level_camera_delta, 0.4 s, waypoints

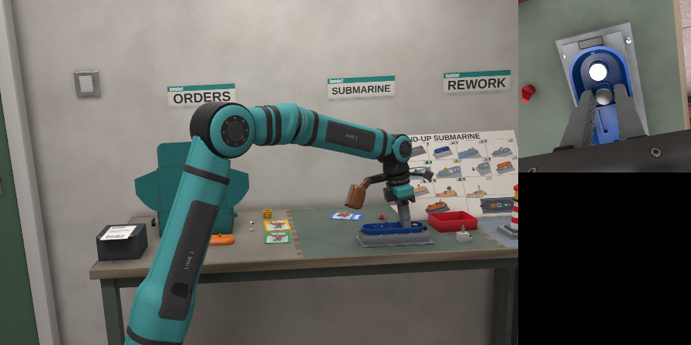R 406 455 1362, 17 99 0, 2 -1 -100, 22. Base. Camera 1310, -1 20 98, 100 5 0

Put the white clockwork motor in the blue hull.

R533448496500501503514 B500500500
